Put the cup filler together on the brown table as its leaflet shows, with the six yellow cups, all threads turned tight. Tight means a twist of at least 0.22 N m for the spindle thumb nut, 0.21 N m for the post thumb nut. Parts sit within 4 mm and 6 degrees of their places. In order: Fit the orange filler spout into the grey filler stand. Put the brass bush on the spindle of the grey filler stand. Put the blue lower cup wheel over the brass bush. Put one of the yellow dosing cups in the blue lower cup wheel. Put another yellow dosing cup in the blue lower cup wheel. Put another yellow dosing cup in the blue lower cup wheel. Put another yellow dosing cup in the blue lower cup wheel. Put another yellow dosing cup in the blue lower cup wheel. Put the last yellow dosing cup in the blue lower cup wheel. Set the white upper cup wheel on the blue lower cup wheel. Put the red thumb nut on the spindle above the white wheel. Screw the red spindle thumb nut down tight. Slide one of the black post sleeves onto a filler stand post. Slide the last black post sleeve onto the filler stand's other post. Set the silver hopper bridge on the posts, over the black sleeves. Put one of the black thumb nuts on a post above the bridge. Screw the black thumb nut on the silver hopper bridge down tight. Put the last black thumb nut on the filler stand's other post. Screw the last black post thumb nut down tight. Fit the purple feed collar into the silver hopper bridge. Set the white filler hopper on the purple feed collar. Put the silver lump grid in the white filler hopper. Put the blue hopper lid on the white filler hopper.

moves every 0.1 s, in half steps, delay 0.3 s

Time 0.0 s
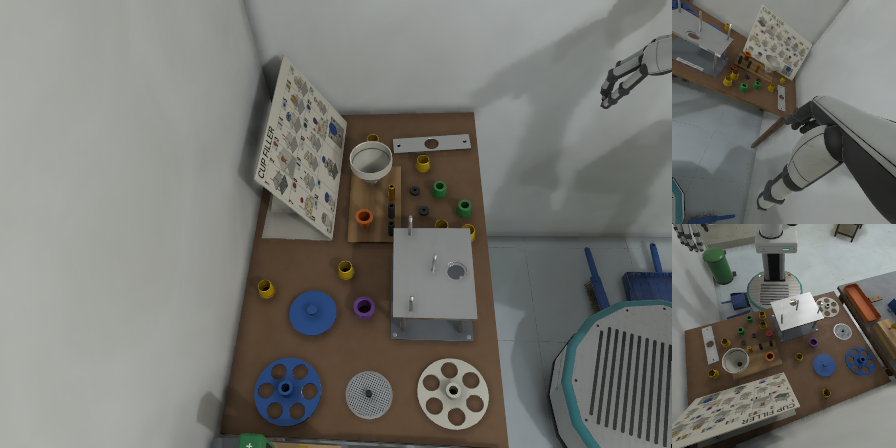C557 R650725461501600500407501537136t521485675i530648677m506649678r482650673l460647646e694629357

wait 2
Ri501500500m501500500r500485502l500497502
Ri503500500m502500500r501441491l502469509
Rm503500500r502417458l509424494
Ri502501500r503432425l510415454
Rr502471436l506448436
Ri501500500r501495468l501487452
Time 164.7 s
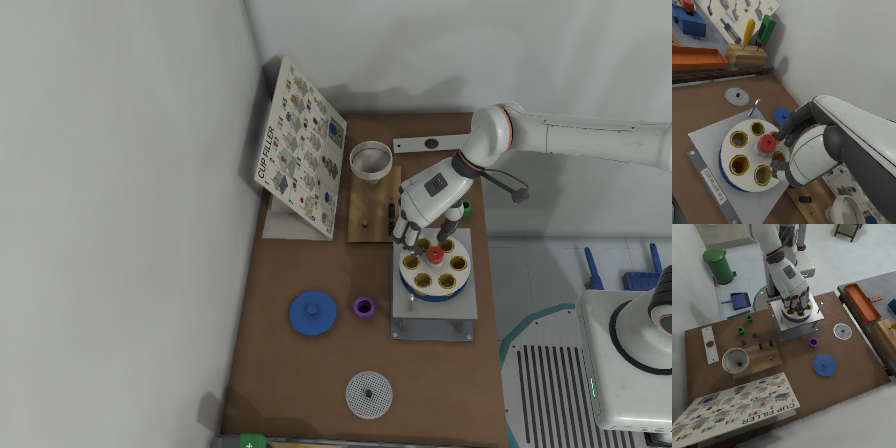C557 R522740391500600499407500464039t521536677i534597678m509596678r486557594l470555585e634649353

hold
R511498475
R521498450
R522498436
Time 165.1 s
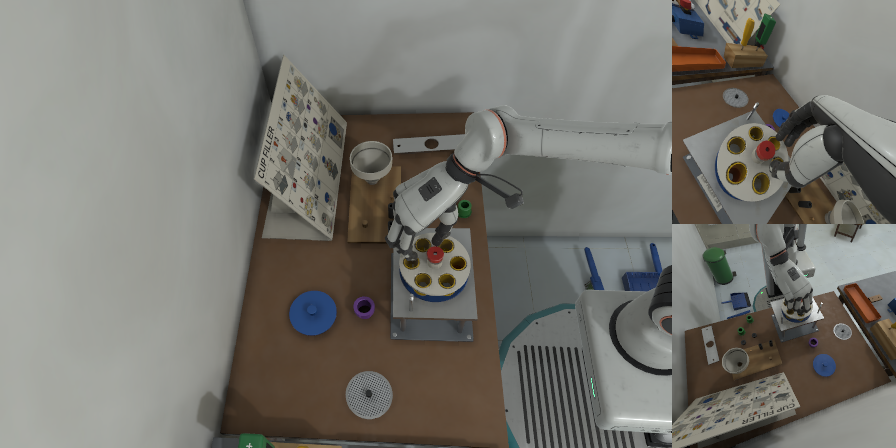C557 R520740390500600500406500465040t521536677i534597678m509597678r486557594l470555585e633649353

R522498436t506504500
R538498464t506509499
R554498499
R532500539t500501500
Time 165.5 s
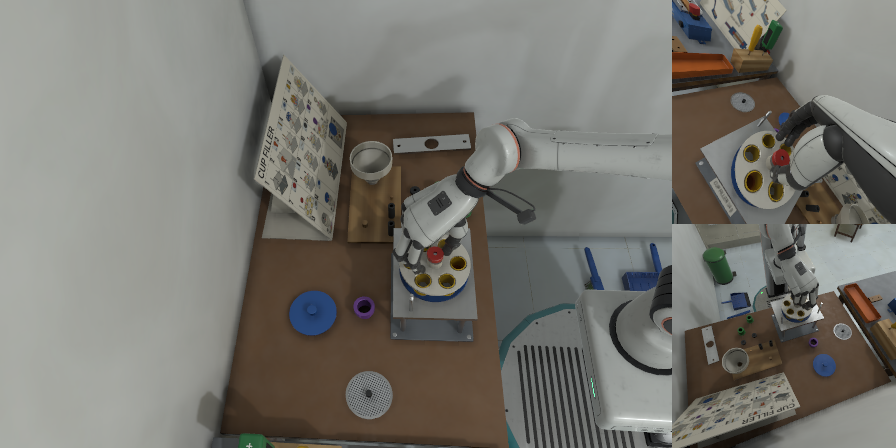C557 R524740380500600500407500464046t518529677i534597678m509597678r486557594l470555585e639649349

R495500566t499499500
R474504582
R470504577m499491498
R462502536m499495499
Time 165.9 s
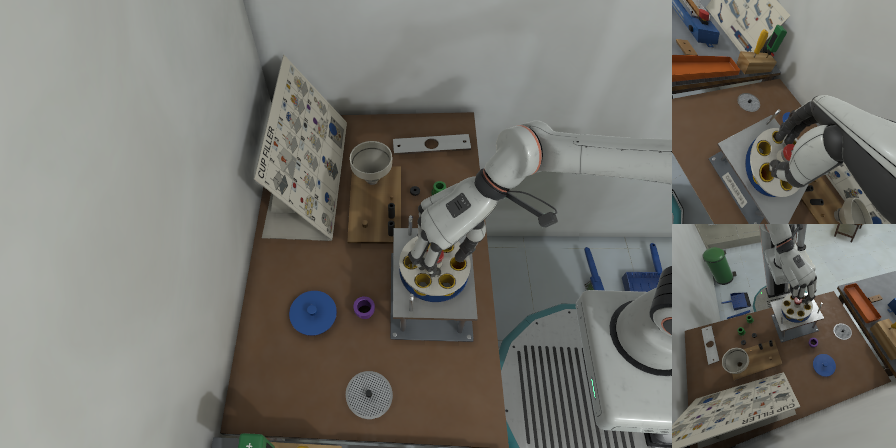C557 R531740381499600500407499464042t522537677i534597678m510604679r486557594l470555585e646649345

R457500488i498492499m500499500
R478500454i500498500m500501500
R508500442i500501500
R520496438i500501500
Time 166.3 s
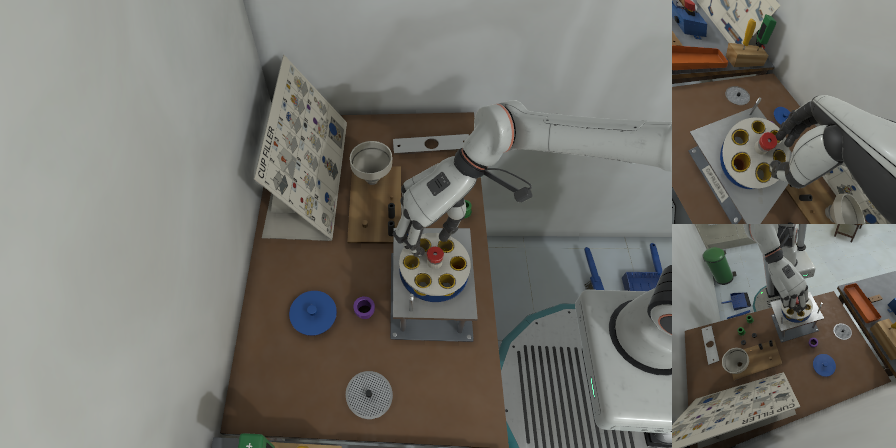C557 R523740392500600499407500464039t521536676i534597678m509596678r486557594l470555585e634649352

R522498438t506504500
R538498464t506509499
R554498501
R532498541t500501500
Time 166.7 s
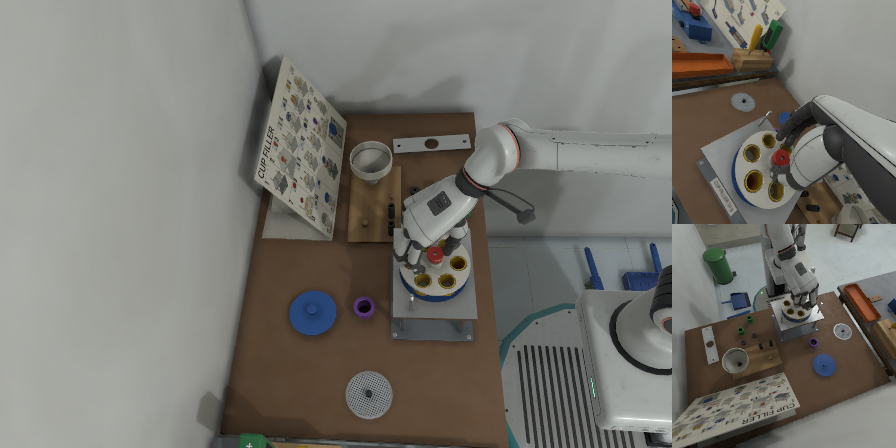C557 R524741380500600500407500464046t519529677i533597678m509597678r486557594l470555585e639649349

R495500566t499499500
R474504580
R470504575t499499500m499490498
R462502538
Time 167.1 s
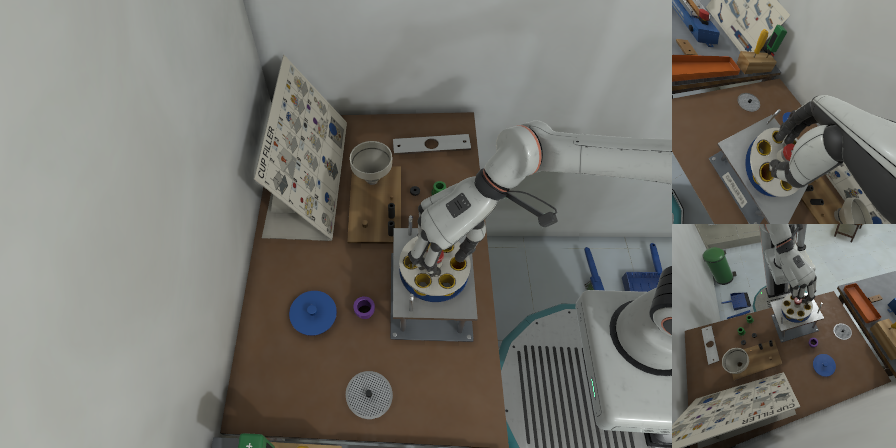C557 R531740381499600500407499464043t522537676i533597678m510604679r486557594l470555585e646649345

R457500488i499493499m500499500
R478498454i500499500m500501500
R508498444
R520496440m500501500
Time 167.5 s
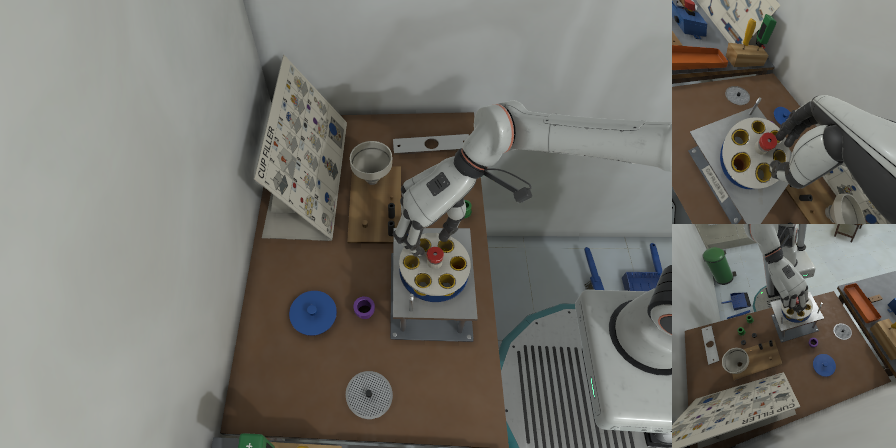C557 R523741392500600499407500464039t521536676i533597678m509596678r486557594l470555585e634649352

R522498438t505504500
R540498462t506509500
R554500499
R532500539t500501500
